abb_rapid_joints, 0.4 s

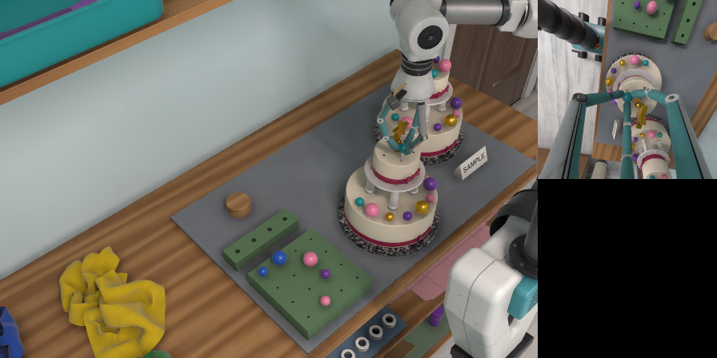R joints 127 53 -97 115 -63 100 -99, 385 -171 284, 0 0 -100, 95 -32 0, 16, tips 0 -13 200, 12 8 200, -14 8 199. Torso joints 313. Camera -177 645 1158, 56 -44 -71, -65 -76 -4
MoveAbsJ [127.4,53.3,-96.8,114.5,-63.3,100.2,-99.1], vmax, fine, tool0;
g_MoveTo 15.6;
Set_thumb [0.0,-13.0,199.7];
Set_index [11.9,7.7,199.7];
Set_middle [-13.6,7.5,199.4];
Set_torso [313.3];

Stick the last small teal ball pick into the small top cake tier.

MoveAbsJ [128.2,53.5,-98.2,114.9,-63.3,99.3,-99.3], vmax, fine, tool0;
g_MoveTo 0.7;
Set_thumb [0.0,-7.6,198.1];
Set_index [6.9,2.7,197.7];
Set_middle [-6.6,4.5,197.4];
